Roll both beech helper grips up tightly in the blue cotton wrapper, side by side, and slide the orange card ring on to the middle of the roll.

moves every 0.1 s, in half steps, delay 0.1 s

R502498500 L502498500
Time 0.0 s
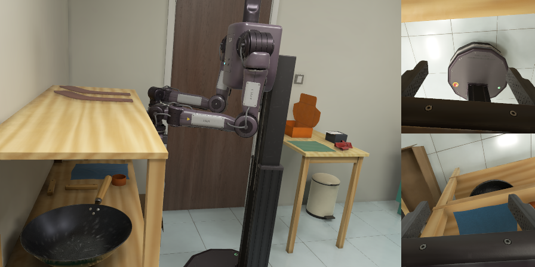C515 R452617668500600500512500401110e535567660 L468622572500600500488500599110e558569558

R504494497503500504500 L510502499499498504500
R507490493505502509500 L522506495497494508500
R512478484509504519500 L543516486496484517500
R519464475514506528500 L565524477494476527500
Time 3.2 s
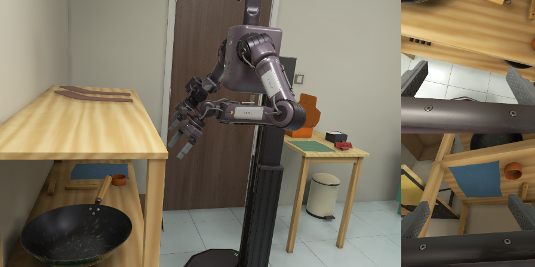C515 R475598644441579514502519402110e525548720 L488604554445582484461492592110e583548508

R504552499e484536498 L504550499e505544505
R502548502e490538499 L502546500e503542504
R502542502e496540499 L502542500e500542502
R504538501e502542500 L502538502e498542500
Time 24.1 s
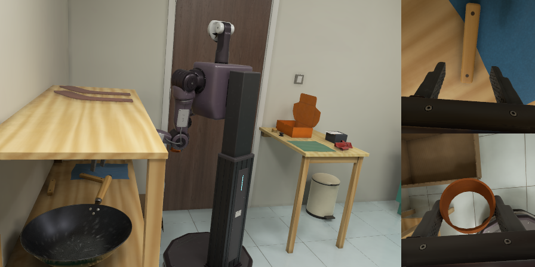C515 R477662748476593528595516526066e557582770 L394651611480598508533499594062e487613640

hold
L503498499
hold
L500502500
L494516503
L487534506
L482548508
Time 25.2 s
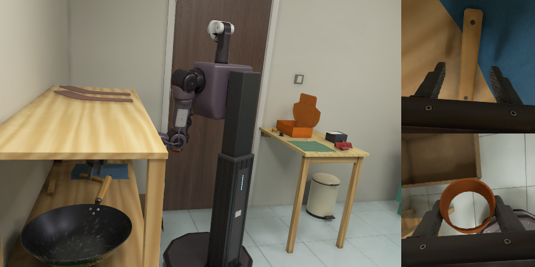C515 R477662748476593528595516526066e557582770 L389663613481598508533499594062e485613640

hold
hold
L504496500499500502460
L503498499500500500460
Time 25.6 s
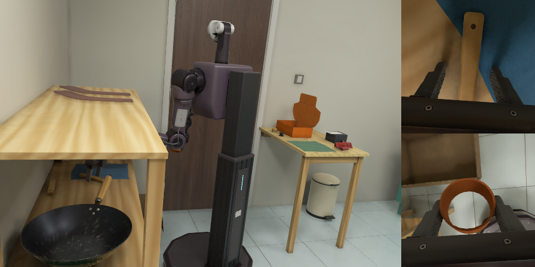C515 R477662748476593528595517526066e557582770 L388665613480598508533499594062e484613640

L503498499500500500460
hold
L502498501
L502498501502500501460
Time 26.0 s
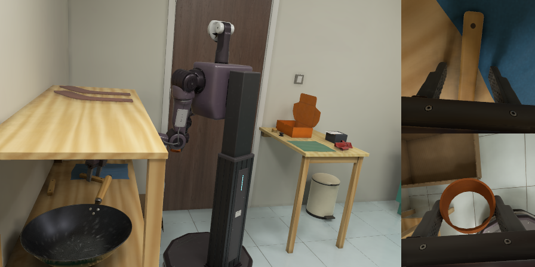C515 R477662748476593528595516526066e557582770 L388665613480598507533500594051e484613640

L503498499502500501473
hold
hold
hold
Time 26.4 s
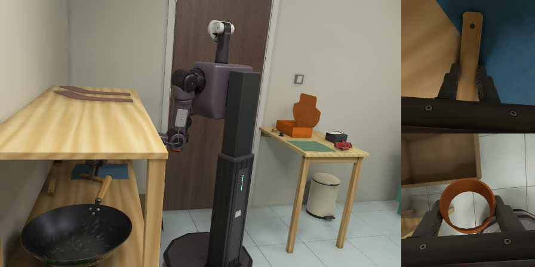C515 R477662748476593528595516526066e557582770 L388665614480598508533499594024e484613641

hold
hold
L503480499
L506462506498506499500
L510450531498528496500
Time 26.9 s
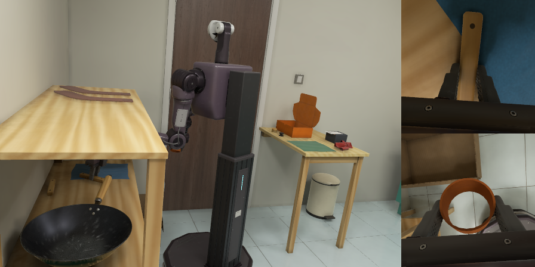C515 R477662748476593528595516526066e557582770 L388664613480598508533499594023e484613640

L511448557497552494500
L506466577497572494500
L498490587499584495500
L487512585504584498500
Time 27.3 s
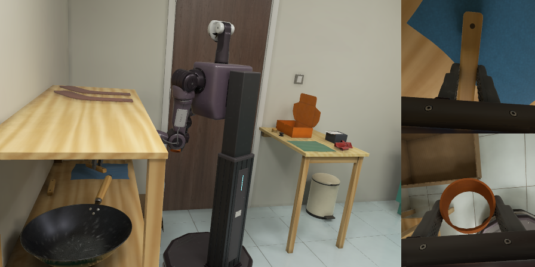C515 R477662748476593528595517526066e557582770 L390654625487599511564500576023e484613640

L482524575507576504500
L484522555508556507500
L490514533506534506500
L496506514503516502500
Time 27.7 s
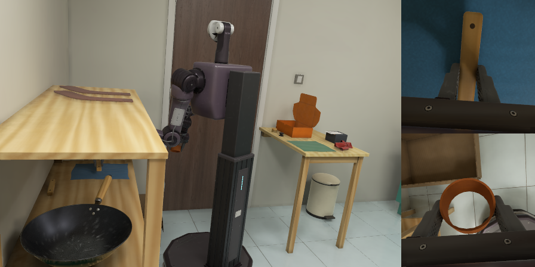C515 R477662748476593528595516526066e557582770 L386659641495598520595499530023e477611645

L501500503
hold
hold
L503508499
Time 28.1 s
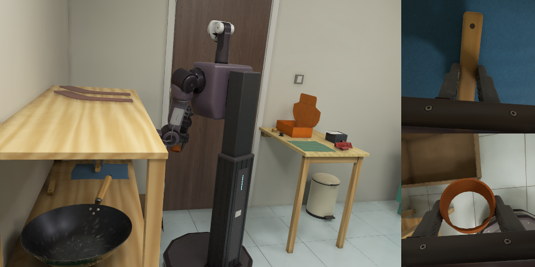C515 R477662748476593528595517526066e557582770 L385660643496598521597499523023e476610646

L503518499
L503522499
L503520499499500502517
L503512499
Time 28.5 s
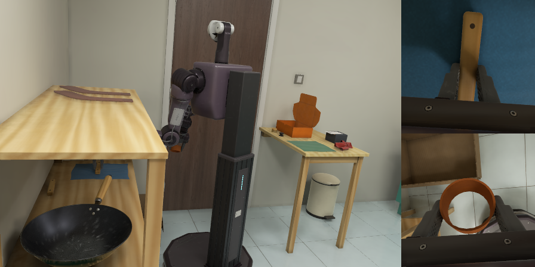C515 R477662748476593528595516526066e557582770 L385664643496598521597499523023e476611645

L503502499500500500500
hold
hold
hold
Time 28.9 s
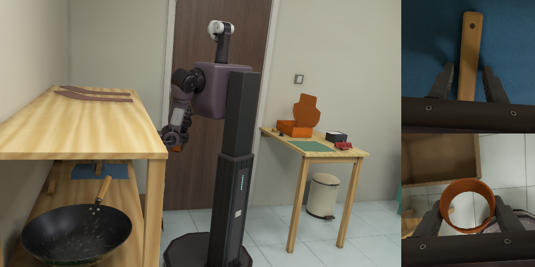C515 R477662748476593528595517526066e557582770 L385665643496598521597499523040e477611645

L500494500
L500482500
L502468497500500500522
L498454483502500504500
L489446463505502507500
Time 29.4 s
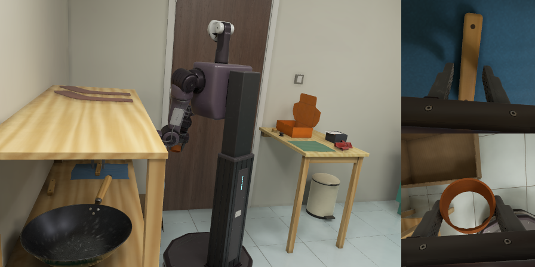C515 R477662748476593528595516526066e557582770 L385662643496598521597499523040e476611646

L478460431508502510500
L467480402511504513500
L464490391510504515500
L462490390505500515500
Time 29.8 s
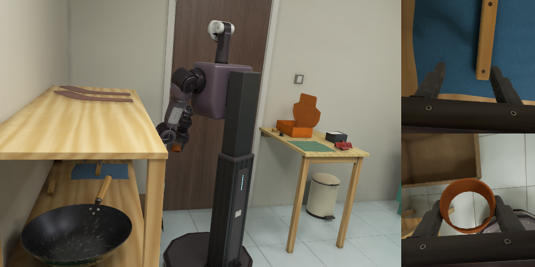C515 R477662748476593528595517526066e557582770 L380654628489596527598505522062e468608648

L462488390499496513500
L460488391493494512500
L458488390488490509500
L456488389484486507500
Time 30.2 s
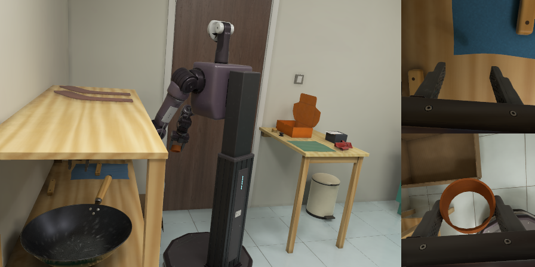C515 R477662748476593528595517526066e557582770 L371652604479594527596515523062e456605639

L458488394481484505500
L460490405482482503500
L473492431486486504500
L486494457491492504500
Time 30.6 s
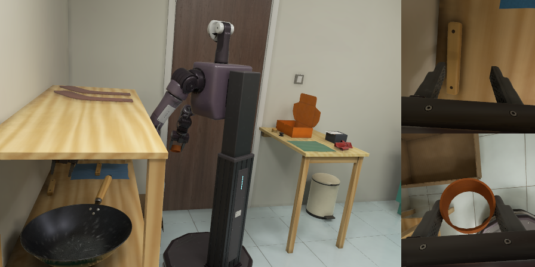C515 R477662748476593528595516526066e557582770 L361650581473596513592521532062e451602622

L494496483495496501500
hold
hold
hold
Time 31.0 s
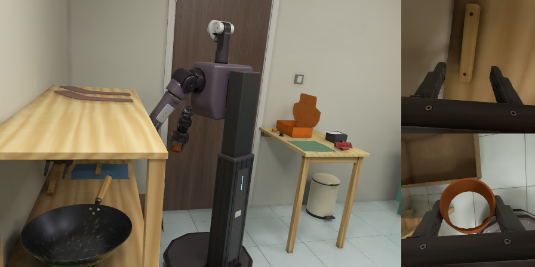C515 R477662748476593528595517526066e557582770 L359649575472596508591524534062e451601618

hold
L498512503
L490528508
L484544512
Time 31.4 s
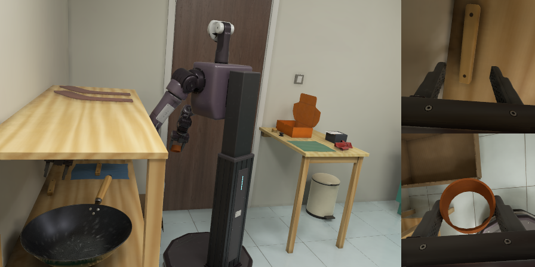C515 R477662748476593528595517526066e557582770 L358652575472596508591524534062e451601617

L480554514
L486548513
L490534508
L497514505499502502500
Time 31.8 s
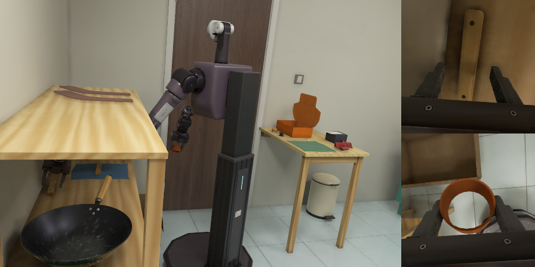C515 R477662748476593528595516526066e557582770 L354663578472596508591524534062e449599615

L501502503
hold
L502498501500500500460
L502496501500500500460
L503496499502500501460
